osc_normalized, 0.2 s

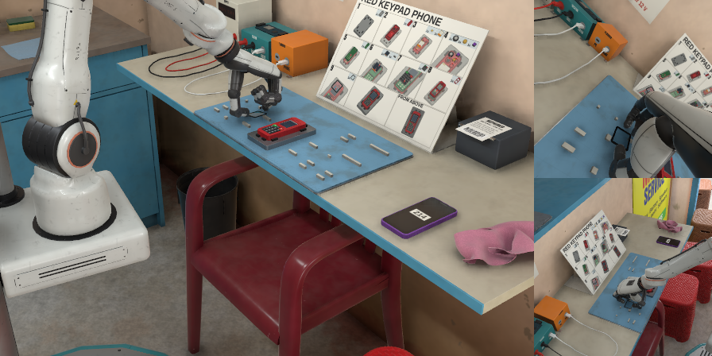R 583 222 11, 1 -10 -99, 99 15 0, 23, tips 24 35 155, 24 98 156, 9 62 105, -14 57 94, -30 56 85. Base. Camera -131 -1332 791, 37 79 -49, 90 -44 -2

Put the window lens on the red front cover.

[0.000, -0.004, -0.020, 0.000, 0.000, 0.000, 0.66, 0.000, 0.000, 0.000, 0.000, 0.000, 0.000, 0.000, 0.000, 0.000, 0.000, 0.000, 0.000, 0.000, 0.000, 0.000, 0.000, 0.000, 0.000]
